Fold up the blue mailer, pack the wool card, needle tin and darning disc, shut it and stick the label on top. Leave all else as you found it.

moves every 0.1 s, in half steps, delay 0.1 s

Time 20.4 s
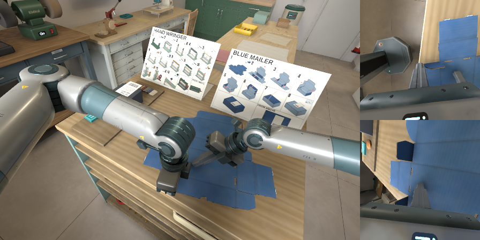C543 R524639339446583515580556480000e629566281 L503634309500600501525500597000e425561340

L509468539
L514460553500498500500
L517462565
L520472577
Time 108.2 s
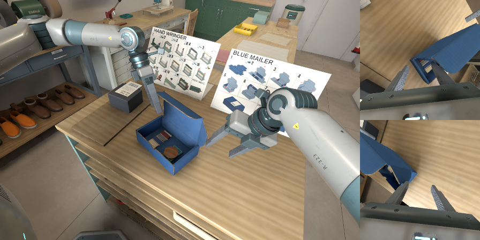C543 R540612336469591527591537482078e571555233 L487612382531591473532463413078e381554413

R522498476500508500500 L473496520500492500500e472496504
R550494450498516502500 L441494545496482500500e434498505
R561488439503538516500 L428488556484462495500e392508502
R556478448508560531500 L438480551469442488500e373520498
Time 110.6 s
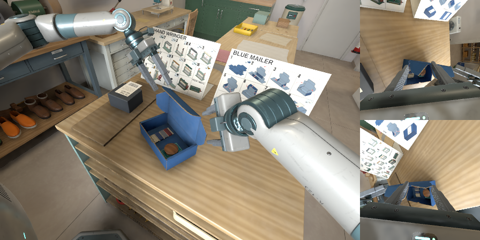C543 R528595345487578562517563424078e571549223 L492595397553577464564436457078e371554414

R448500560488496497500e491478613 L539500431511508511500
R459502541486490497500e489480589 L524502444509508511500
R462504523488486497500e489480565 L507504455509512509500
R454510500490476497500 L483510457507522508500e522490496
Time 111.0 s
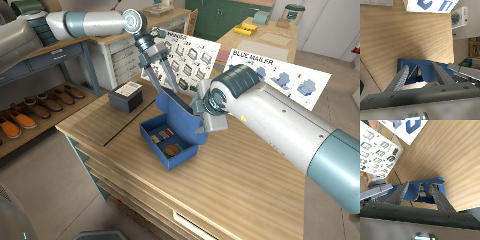C543 R520595355487582555520557420078e569545242 L499595387546582466566443450078e382551413

R442518480496466498500 L460516453504534504500
R440524471498460498500 L450522454502540502500
R441528468498458500500e502516504 L448528456502542502500
R447534468496460498500e501516510 L451534464502542502500
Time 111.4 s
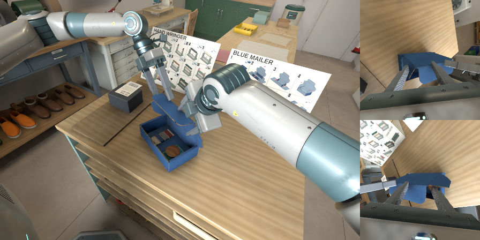C543 R511598353478584550535554424078e569546246 L493598380537584461556446438078e383551413

R453538468496460498500 L451538468502540504500
R459542467496462498500 L454544475502538504500
R463550467494462496500 L456550479504536506500
R467560466490464495500 L461562483509534507500
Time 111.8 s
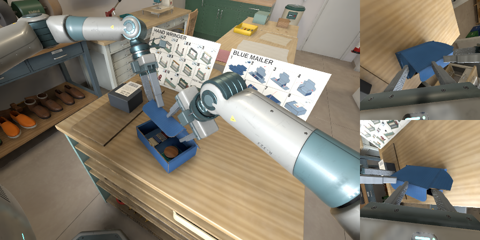C543 R504601348469584545551555434081e569548246 L486601375529584454541446427080e382553413

R473570468485470493500 L463570487513530511500
R492568481486488497500 L469572490515522513500
R512564493488508503500 L475570494
R530560504490524507500
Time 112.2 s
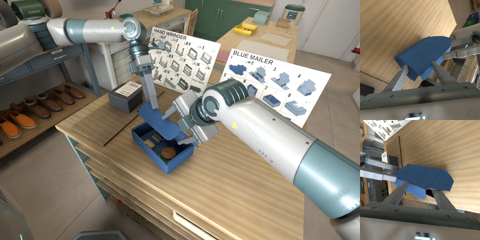C543 R502602347463581546556559442085e570551244 L483602374526582449529443423084e382556413

R545562511490532505500 L477568494517510517504
R547586514482530497500 L477568494519512519500
R547612514473522490500e493512543 L478568496
R543622511467516487500e494510551 L472558496524504520500
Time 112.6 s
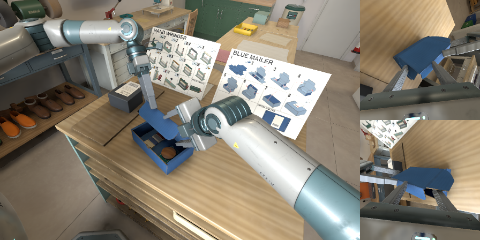C543 R502603348461574555546568442086e570557238 L482602373527582449529443423083e381557413

R511506511496500500500 L513508511496500502500 B500500500
R502504506492500503496
R496504500488500499500
hold
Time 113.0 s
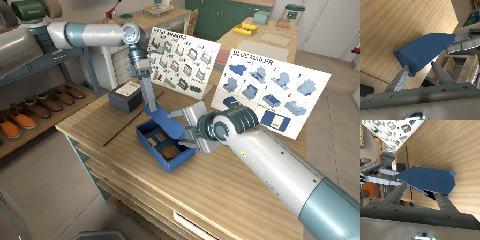C543 R505604350458568559543573447089e570561233 L483605374525582448529443424078e381558413

hold
hold
hold
R498510496
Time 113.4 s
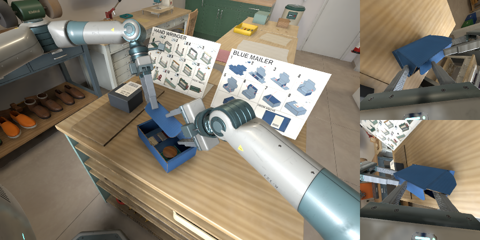C543 R504603349460572557544570444088e570558236 L483602374526581448529442424078e381557413

hold
R498508494494498498504 L502498502
R505496486 L499482508
R512478477496500498500 L493462519
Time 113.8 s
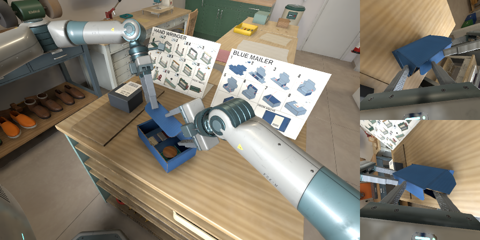C543 R504603349460573556545569443093e570558236 L483602374526581448529442424078e381557413

R523456464 L484438531
R531440454 L479424542500496498500
R538432443 L480438548496484496500
R547436438500502498500 L484462553492466497500
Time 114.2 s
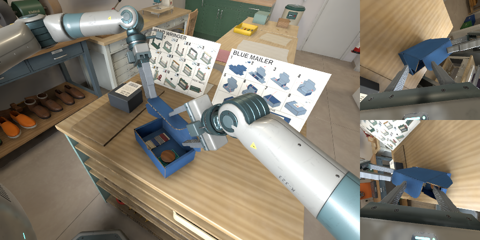C543 R508596343461574555545568442092e571555231 L481593380527581448530442424078e379553413

R562464441496514500500 L488496557486450495500e430508501
R572498446492530501500 L493514559483440493500e418514498
R575526456490538499500 L494524555483440493500
R567536463490536499500e492500452 L496522546486448495500
